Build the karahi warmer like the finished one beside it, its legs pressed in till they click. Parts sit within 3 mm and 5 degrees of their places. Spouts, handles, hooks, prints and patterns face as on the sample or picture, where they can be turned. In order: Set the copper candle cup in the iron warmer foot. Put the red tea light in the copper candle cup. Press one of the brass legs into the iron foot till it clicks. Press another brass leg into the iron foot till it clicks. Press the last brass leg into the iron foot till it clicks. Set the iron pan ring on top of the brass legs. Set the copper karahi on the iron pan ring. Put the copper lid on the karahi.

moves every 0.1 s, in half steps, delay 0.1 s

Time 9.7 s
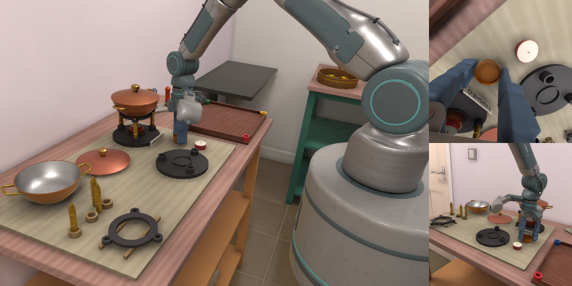C527 R485631505503600491529491405047e531497467

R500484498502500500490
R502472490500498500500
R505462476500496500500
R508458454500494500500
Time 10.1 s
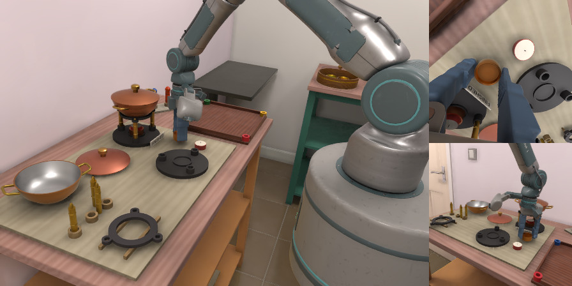C527 R485627504503600492530491405047e532495466

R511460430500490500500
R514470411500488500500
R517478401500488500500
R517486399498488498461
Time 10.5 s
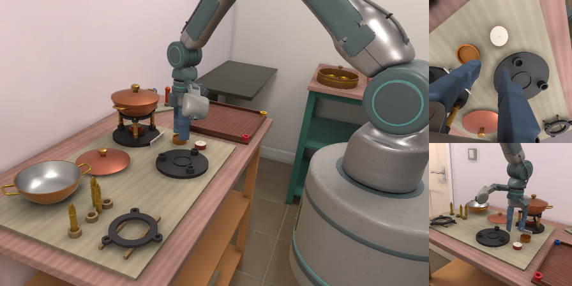C527 R488620486503600493538492408037e534482454

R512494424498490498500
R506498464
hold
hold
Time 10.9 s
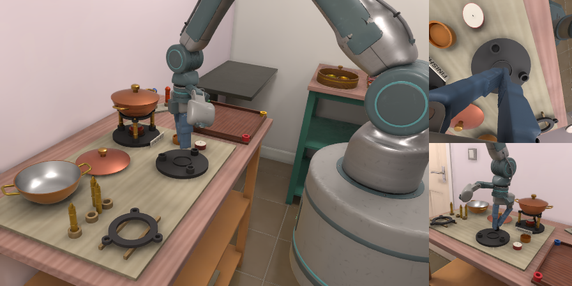C527 R490619476505600493542492410000e534478449

R502498498500500500540
R502498498502500500540
R502496498500500500540
R502496500500500500540
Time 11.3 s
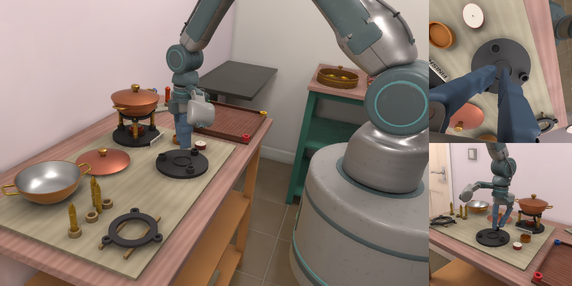C527 R490619476505600493542492410022e534478449

R502498500500500500528
hold
hold
hold
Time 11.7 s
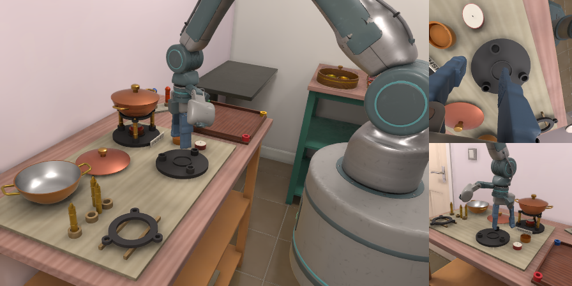C527 R490619476505600493542492410063e534478449

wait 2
R500498510
R497498522500502502500
R494496544500506502500
R491492564500510500500
R490494582498514500500
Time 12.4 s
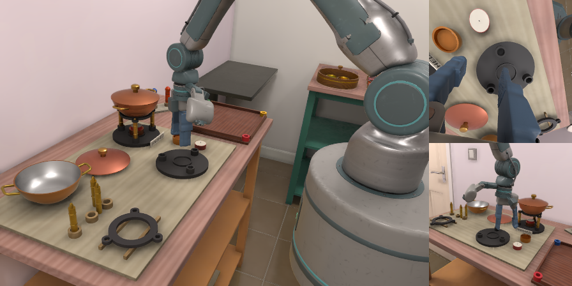C527 R489619483504600493540492409063e534481454

R488496590500514502500
R490504576500512502500
R493512554500508500500
R497518528502506500500
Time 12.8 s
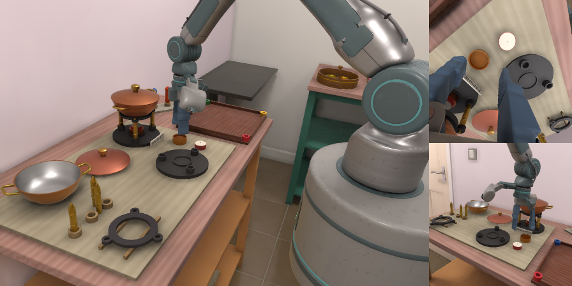C527 R486619499503600491531491406063e535487461

R498516508
R500510498
hold
hold
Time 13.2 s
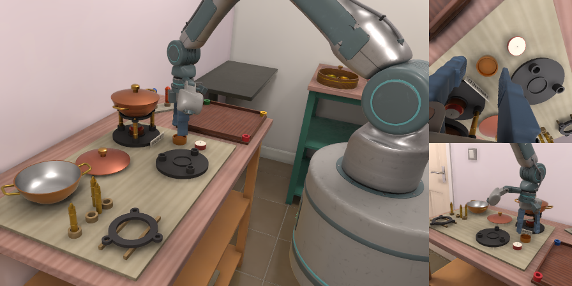C527 R485623502503600492529491405063e534491464

R500498498
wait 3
R500504498
R500514498
R500526498
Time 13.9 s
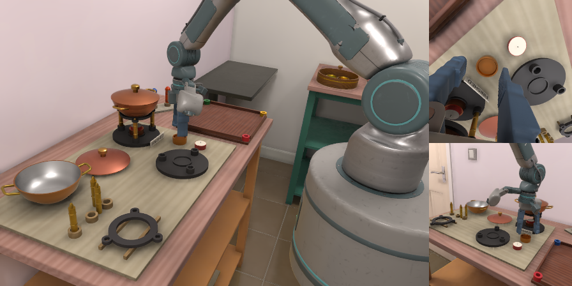C527 R485624502503600492529491405063e533492464

R498532500
R500528500
R500518500
R502506500
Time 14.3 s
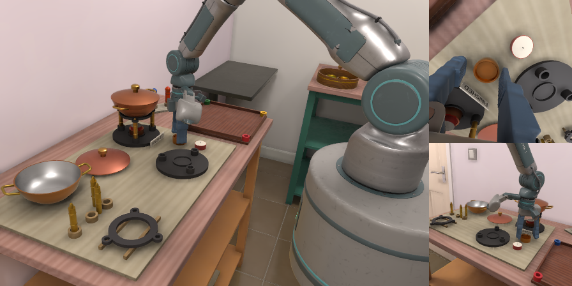C527 R485631503503600492529491405063e531496466

hold
hold
hold
R500498498498500500460
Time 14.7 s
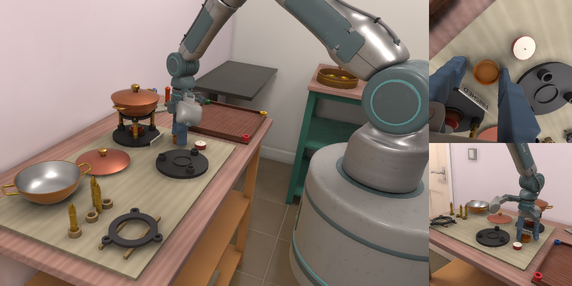C527 R485631503503600492529491405063e531496466

R500498498498500500460
R502498498500500500460
R502496498502500500460
R500496498500500500460
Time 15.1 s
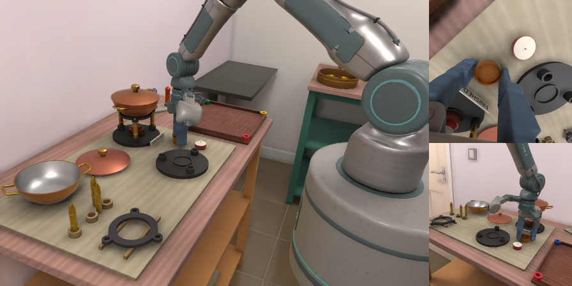C527 R485631503503600491529491405047e531496466

R500496498500500502490
R502492498500500502490
R502484498500500500490
R502474492500498500500
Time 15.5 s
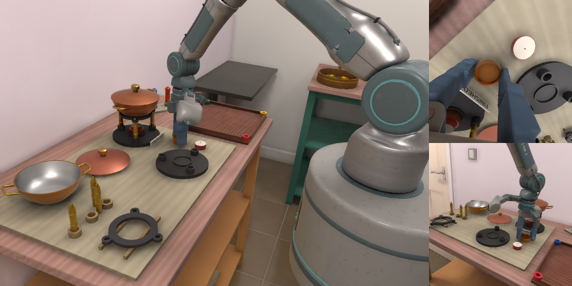C527 R485630503502600491529491405047e532495466

R505464478502496500500
R508458456502494500500
R511460432500490498500
R514466415500488498500
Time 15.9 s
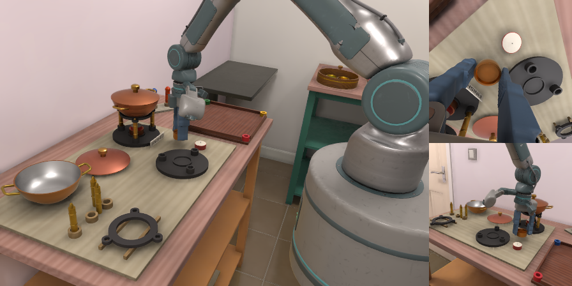C527 R486623494503600492534492406047e533487459

R516476405500488500500
R519484403498488500500
R518492409498488500500
R514502425498490500500
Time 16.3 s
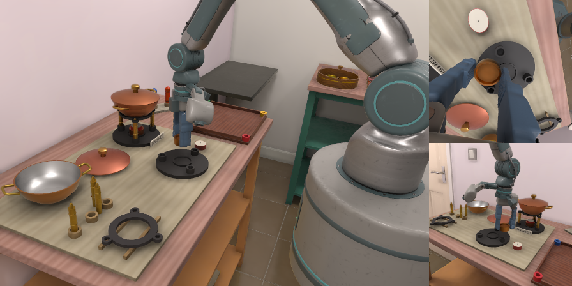C527 R490619477503600492541492409047e534479451

R511510444498494500500
R508516466498496500500
R505516486500498500500
R502512496
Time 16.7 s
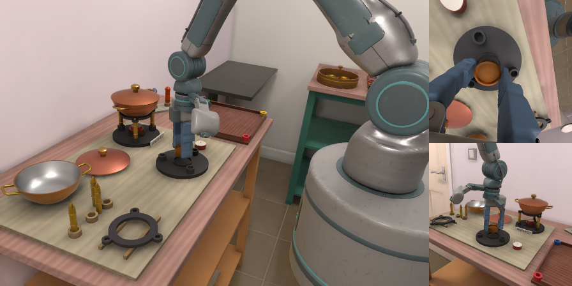C527 R491623466504600492545491411047e532478446

hold
R502500500
hold
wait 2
R502506502
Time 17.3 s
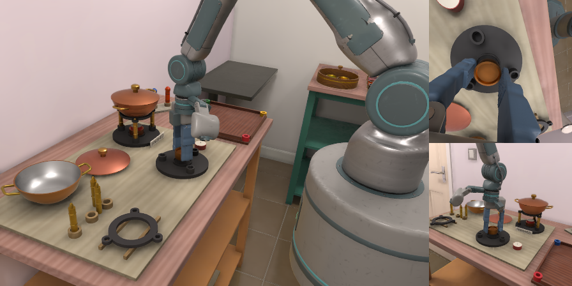C527 R492624466504600492545491411047e532479446

R502514504
R502518502
R502518500
hold
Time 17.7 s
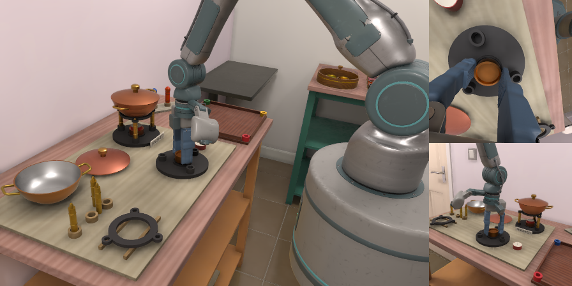C527 R492628467504600492545491411047e530481448

hold
hold
R502498500500500500510
hold
hold
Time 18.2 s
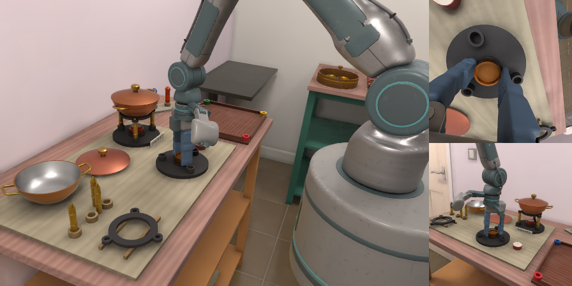C527 R492628467504600492545491411053e530482448

hold
R500494498
R502484496
R504474496
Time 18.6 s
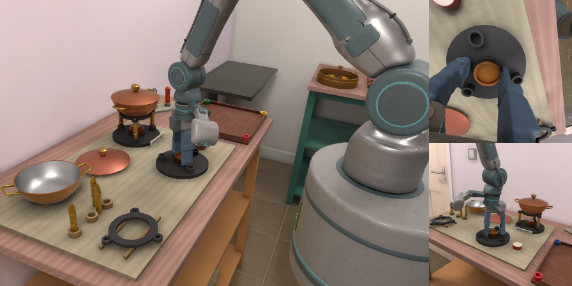C527 R492628467504600492545491411057e530482448

R506466500500502500500
R511466513500504500500
R516470535500506500500
R525478557500510500500
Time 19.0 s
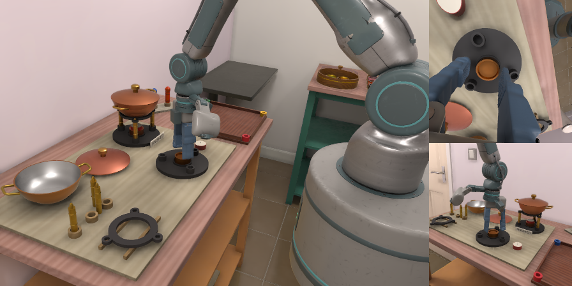C527 R493622468504600492544492411057e533477446

R530484578500514500500
R532490588500514500500
R532498586500514500500
R527506573502512500500
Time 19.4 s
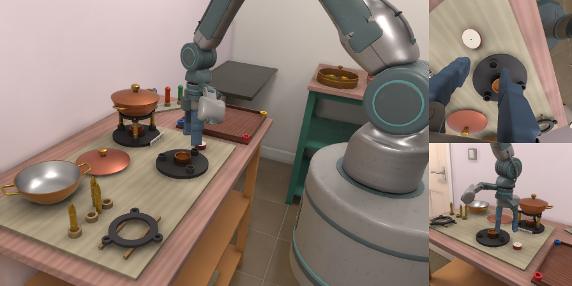C527 R498619483503600491536491407057e539477454

R522514553502508500500
R513516531502504500500
R506516510
R502512500
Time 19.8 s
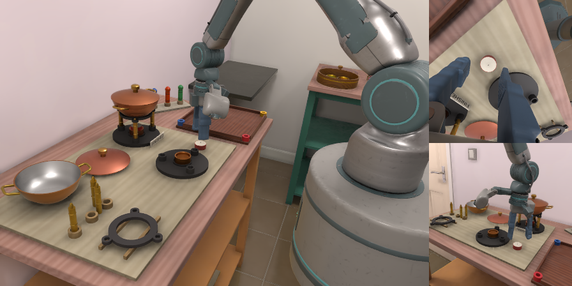C527 R503622496502600491530491405057e542481462

hold
R500500498
hold
hold
hold
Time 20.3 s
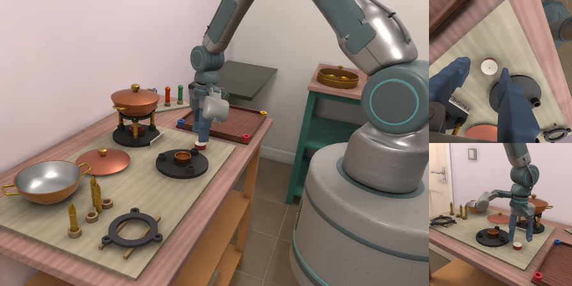C527 R503624496502600492530492405057e541482462

R500504496500502498500
R500512496
R500522500
R500528502
R500524502
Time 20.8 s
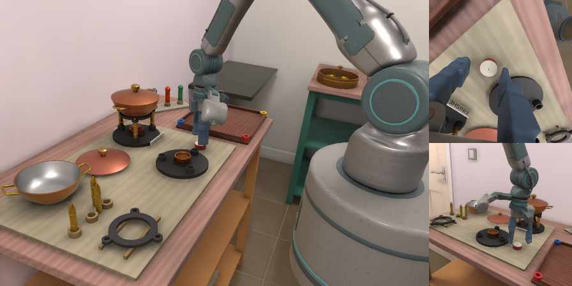C527 R502628496503600492529491405057e539486464

R500516500
hold
hold
hold
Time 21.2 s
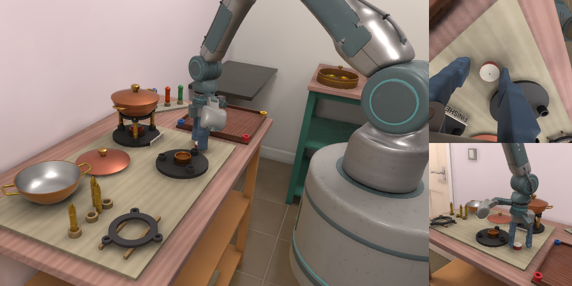C527 R502631497503600492529491405057e538487465

R500498498500500500478
hold
hold
hold
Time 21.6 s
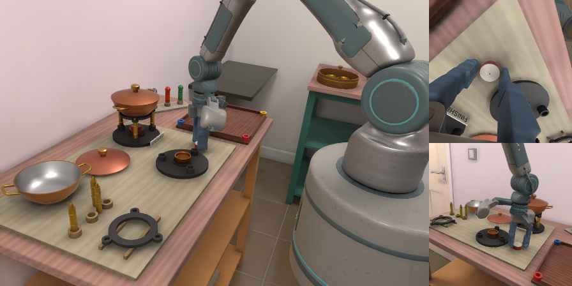C527 R502631497503600492529491405037e538487465

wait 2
R502492498
R502484498
R500470496500502500500
R496454490500504500500
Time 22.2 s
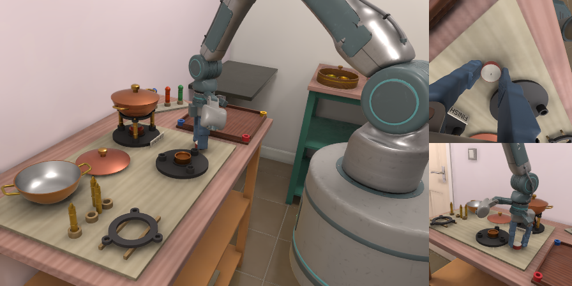C527 R502630497503600492529491405037e538486465

R489446475500506500500
R482446457500508500500
R473454437500512500500
R464466420500514500500
